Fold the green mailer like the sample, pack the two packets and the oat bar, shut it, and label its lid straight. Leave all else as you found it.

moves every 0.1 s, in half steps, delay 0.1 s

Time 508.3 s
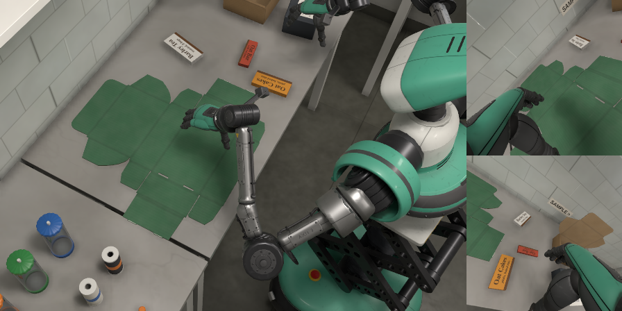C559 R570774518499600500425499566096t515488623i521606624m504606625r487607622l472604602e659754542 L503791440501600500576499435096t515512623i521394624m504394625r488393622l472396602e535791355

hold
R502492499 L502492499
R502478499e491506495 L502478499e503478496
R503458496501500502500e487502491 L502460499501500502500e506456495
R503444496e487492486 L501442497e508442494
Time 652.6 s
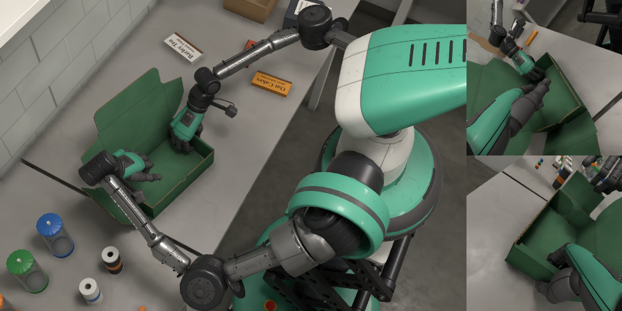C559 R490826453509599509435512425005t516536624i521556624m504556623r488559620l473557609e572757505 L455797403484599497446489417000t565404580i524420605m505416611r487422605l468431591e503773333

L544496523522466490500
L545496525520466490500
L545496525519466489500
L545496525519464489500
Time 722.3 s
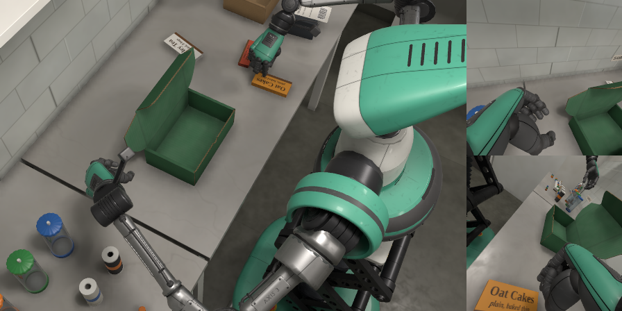C559 R545810510496600497443495418000t521544581i518548625m506544575r490540566l478539560e636740519 L452772398537576554588489454030t515476624i521431625m504431625r488430622l472428609e513758303

R530508521505476496500
hold
R500500500 L499500498
hold
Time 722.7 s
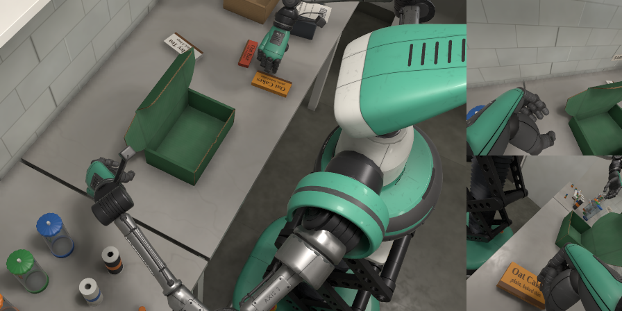C559 R551812515499600500458499409000t521544581i518548625m506544575r490540566l478539560e636740520 L452772398537576553588489455030t515476624i521431625m504431625r488430622l472428609e513758303

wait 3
R500500500 L502498499
hold
hold
L500500500
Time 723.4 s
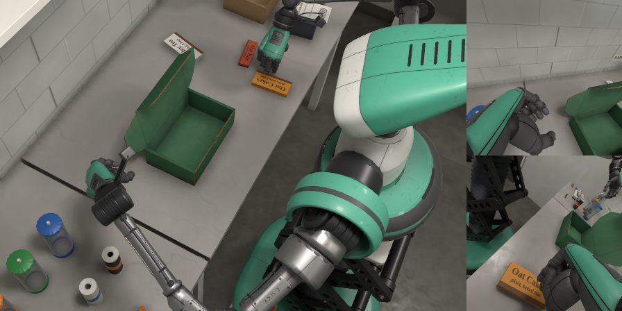C559 R551812515499600500457500410000t521544581i518548625m506544575r490540566l478539560e636740520 L452772398536576553589489455030t515476624i521431625m504431625r488430622l472428609e513758303

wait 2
Rt500500502i499503501
Rt499498517i498517504m499501511r500499505l500500501
Rt497481538i500535504m498509532r499501524l501497514
Rt495458540i503543501m498537547r498527549l499510538
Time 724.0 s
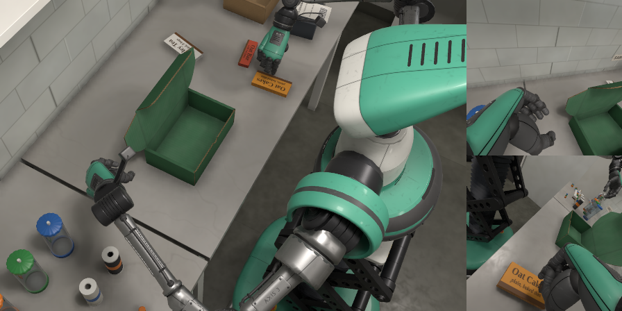C559 R551812515499600500457500410000t520541600i516565628m506544589r490538575l478537564e636740520 L452772398536576553589489455030t515476624i521431625m504431625r488430622l472428609e513758303

Rt495449523i504539496m498559536r498555549l495543546
Ri504526495m500551516r498563527l494565526
Rt499482498r500535506l496550504
Rt500493499m500509500r500517498l499525493
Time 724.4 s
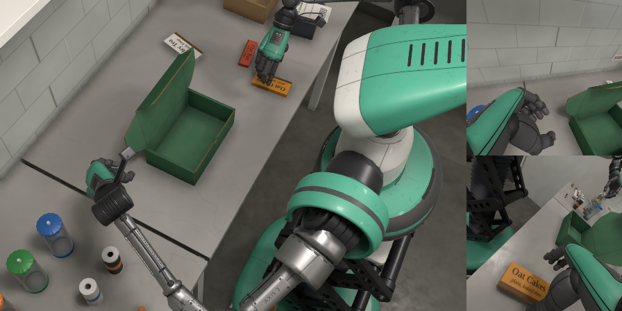C559 R551812515499600500457500410093t515493624i520601626m504601626r487596624l473589609e636740520 L452772398536576553589489455030t515476624i521431625m504431625r488430622l472428609e513758303

Rm500503500r500507498l500509495
hold
R500502500t500505501i500499500m500499500r500500499l499502499
R501530497502496499500t500511502i500494501m500493500r500493500l500497502
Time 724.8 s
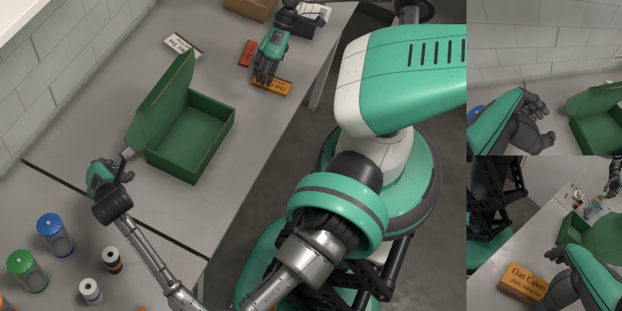C559 R551812515499600500457500410096t515488623i521604625m504606625r488606621l472604602e636740520 L452772398536576553588489455030t515476624i521431625m504431625r488430622l472428609e513758303

R500568496501492497500t500513501i500490500m500488500r500488500l500492505e472510507
R500576496t500505500m500489500r500489500e466514508
R500552500t500502499i500496498m500495500r500494500l500495503e476510505
R502532499t500502500i500500499m500496500r500497500
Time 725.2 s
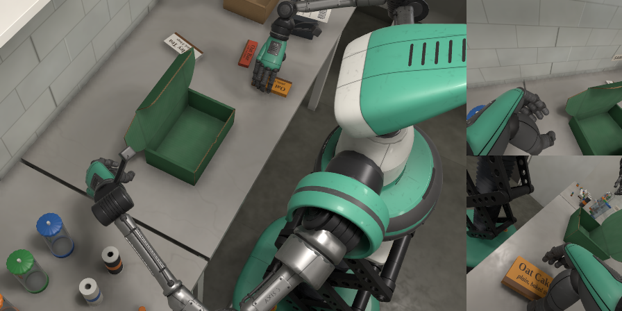C559 R551823514501600500461500408078t515500625i521592626m504594625r488594621l472597606e631742521 L452772398536576553589489455030t515476624i521431625m504431625r488430622l472428609e513757303

R502522499t500504500m500498500l500497501
R502516499t500501500
Ri500499500m500499500
hold
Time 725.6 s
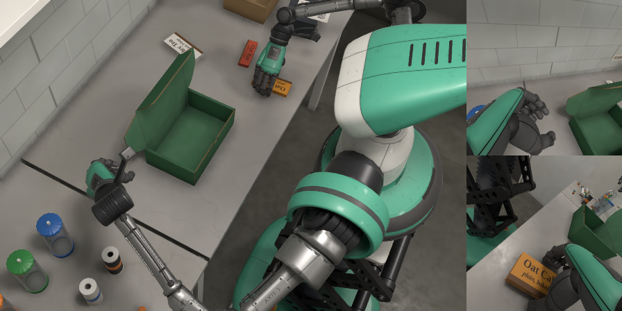C559 R552828514501600500461500408075t515502624i521592625m504592625r488592621l473590609e630743521 L452772398536576553589489455030t515476624i521431625m504431625r488430622l472428609e513757303

R500500500
hold
Rt500504500i500496500m500496500r500495500l500497500
Rt500505500i500495500m500495500r500494500l500496500
Rt500505500i500495500m500495500r500494500l499498500
Rt500505500i500495500m500495500r500495500l499501499
